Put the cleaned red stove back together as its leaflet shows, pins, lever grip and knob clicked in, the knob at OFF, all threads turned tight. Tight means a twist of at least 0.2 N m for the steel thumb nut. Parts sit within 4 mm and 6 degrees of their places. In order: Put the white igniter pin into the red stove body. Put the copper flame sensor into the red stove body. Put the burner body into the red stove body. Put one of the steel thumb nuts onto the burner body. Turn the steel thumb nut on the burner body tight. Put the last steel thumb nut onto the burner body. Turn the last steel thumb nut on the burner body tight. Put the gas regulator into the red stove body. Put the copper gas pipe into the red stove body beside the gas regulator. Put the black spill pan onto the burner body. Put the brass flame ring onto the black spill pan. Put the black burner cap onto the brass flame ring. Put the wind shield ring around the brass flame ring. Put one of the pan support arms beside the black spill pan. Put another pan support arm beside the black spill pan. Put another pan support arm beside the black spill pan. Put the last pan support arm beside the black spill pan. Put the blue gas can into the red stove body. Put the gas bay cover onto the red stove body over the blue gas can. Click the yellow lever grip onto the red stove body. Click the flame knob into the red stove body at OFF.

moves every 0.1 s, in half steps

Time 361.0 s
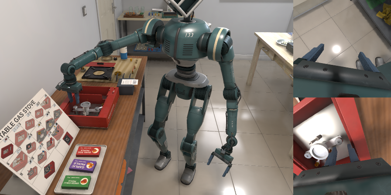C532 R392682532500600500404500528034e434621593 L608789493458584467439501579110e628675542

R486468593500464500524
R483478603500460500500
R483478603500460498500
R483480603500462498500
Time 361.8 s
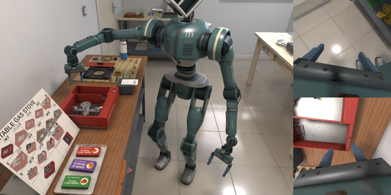C532 R385673575500600500404499472058e433612632 L608789493458584467439501579110e628675542

R483480603502460499500
R483480603500460500500
R483480603500462500500
R483478603500462500500
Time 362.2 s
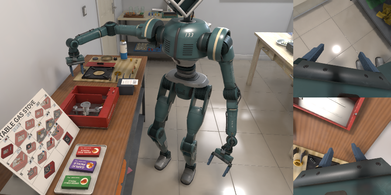C532 R381669597500600500416499446058e438604645 L608789493458584467439501579110e628675542

R483480603500462498500
R486482593500464498500
R488486575500470500500
R494492544502482500500
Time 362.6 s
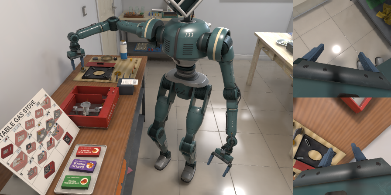C532 R378665615500600499431499428058e442597653 L608789493458584467439501579110e628675542

R498496516
hold
hold
B497498500
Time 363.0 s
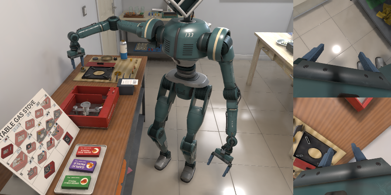C532 R378665616500600500432500427058e443597653 L608789493458584467439501579110e628675542

B489494500
B477488500
B465482500
B455476500
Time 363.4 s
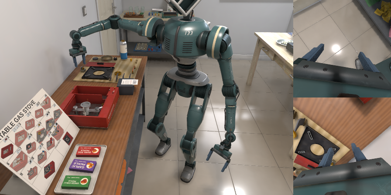C532 R379665628500600500432500427058e443597663 L609789505458585467439501579110e629675552

B448472501
B444470501
B443469500
B445470500
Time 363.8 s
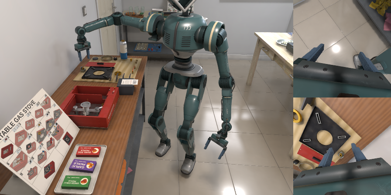C532 R381665654500600500432500427058e445597688 L611789532458584467439501579110e631675578

B449473500
B456477501
B465481500
B476487500
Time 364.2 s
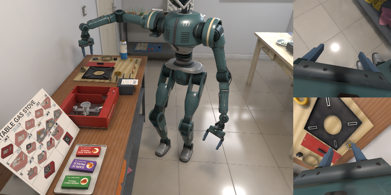C532 R382665674500600500432500427058e447597710 L613789552458584466439501579110e633675600

B489494500
R499500498500500500500
hold
hold
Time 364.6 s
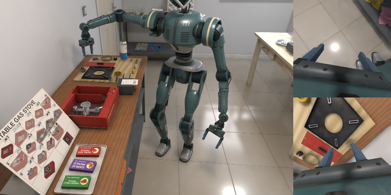C532 R382665675500600500432500427058e447597713 L613789553458584467439501579110e633675603

hold
hold
hold
R500502500 L500502500
R500510500e500510500 L500510500e500510500
